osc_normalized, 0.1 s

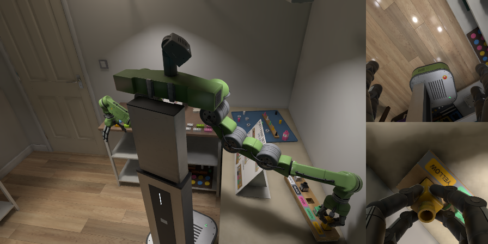R 56 -780 98, 0 0 -100, 25 97 0, 7, tips 19 -12 145, 18 11 146, -18 11 146, -18 -11 146. L 77 543 165, 0 0 -100, 96 -30 0, 126, tips 18 74 147, 18 -74 147, -18 -74 147, -18 74 147. Base. Camera -789 -544 1061, 72 44 -54, 49 -87 -5

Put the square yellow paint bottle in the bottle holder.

[-0.003, 0.003, -0.020, 0.000, 0.000, 0.000, 1.00, 0.000, 0.000, 0.000, 0.000, 0.000, 0.000, 0.000, 0.000, 0.000, 0.000, 0.000, 0.000, 0.000, 0.000, 0.000, 0.000, 0.000, 0.000, -1.00, 0.000, 0.000, 0.000, 0.000, 0.000, 0.000, 0.000, 0.000, 0.000, 0.000, 0.000, 0.000, 0.000, 0.000, 0.000]
